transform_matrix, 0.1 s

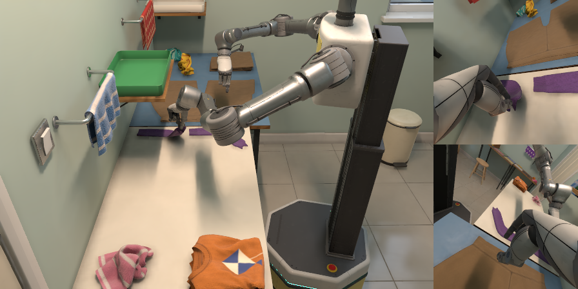R 530 -213 163, 0 0 -100, -22 98 0, 22, tips 14 24 134, 16 78 136, 7 47 80, -11 43 72. L 680 81 94, 3 -2 -100, -78 63 -3, 0, tips 17 -43 133, 19 -58 133, 7 -49 68, -11 -47 60. Base. Camera 166 1436 984, 20 -80 -57, -97 -24 -1
right matrix: -0.976 -0.217 0.000 0.530 -0.217 0.976 0.002 -0.213 0.000 0.002 -1.000 0.163; gripper: 0.022; thumb: 0.014 0.024 0.134; index: 0.016 0.078 0.136; middle: 0.007 0.047 0.080; ring: -0.011 0.043 0.072
left matrix: -0.627 -0.778 0.027 0.680 -0.779 0.627 -0.018 0.081 -0.003 -0.032 -0.999 0.094; gripper: 0.000; thumb: 0.017 -0.043 0.133; index: 0.019 -0.058 0.133; middle: 0.007 -0.049 0.068; ring: -0.011 -0.047 0.060
base: 0.000 0.000 0.000

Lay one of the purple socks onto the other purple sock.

right matrix: -0.976 -0.217 0.000 0.530 -0.217 0.976 0.002 -0.213 0.000 0.002 -1.000 0.162; thumb: 0.014 0.023 0.134; middle: 0.007 0.047 0.079; ring: -0.011 0.044 0.071
left matrix: -0.586 -0.808 0.061 0.676 -0.810 0.584 -0.042 0.072 -0.002 -0.074 -0.997 0.120; thumb: 0.017 -0.053 0.129; index: 0.019 -0.049 0.130; middle: 0.007 -0.048 0.068
